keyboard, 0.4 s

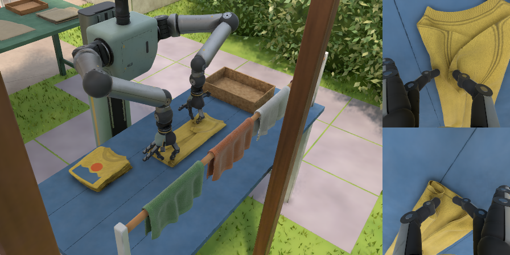R -76 1098 1207, 5 100 -1, -100 5 -1, 24, tips 0 -21 145, 23 98 133, 0 20 147, -23 103 129. L 54 1092 1494, -1 100 1, 63 1 -78, 24, tips 0 22 145, 23 -100 132, 0 -20 146, -23 -102 129. Base. Camera 1908, 2 61 79, 100 -3 0

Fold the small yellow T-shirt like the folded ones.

R> a15 j1 z16 thumb 0 -5 0 index 0 1 -1 middle 0 5 0 L> a9 w12 i1 j1 z15 thumb 0 5 0 middle 0 -5 0
